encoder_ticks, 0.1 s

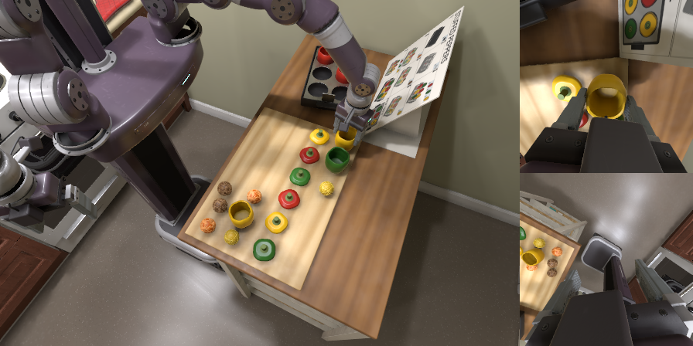R joints 61 -17 29 135 0 32 -13, 159 -361 316, 0 -1 -100, -74 -67 0, 94. L joints 7 72 11 56 0 41 67, 575 254 78, 0 0 -100, 96 -26 0, 64. Torso joints 885. Base. Camera 628 -365 846, -27 42 -86, 89 45 -6
2740,1854,2375,3589,2050,2416,1899,94,2130,2864,2176,2681,2048,2520,2816,64,885,0,0,2048

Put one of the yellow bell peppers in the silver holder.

2743,1852,2375,3591,2052,2416,1895,94,2147,2789,2186,2735,2048,2532,2771,61,885,0,0,2048
